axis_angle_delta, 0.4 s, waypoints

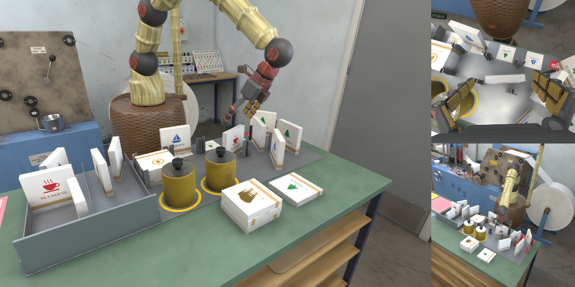R 519 173 156, -48 -16 -86, -31 95 -1, 132. Base. Camera 1180 -327 456, -76 48 -43, 53 85 1

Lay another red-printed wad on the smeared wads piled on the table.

position: 0.0 0.3 -4.1; rotation: 0.62 -0.65 0.45 0.3
base: 0.0 0.0 0.0
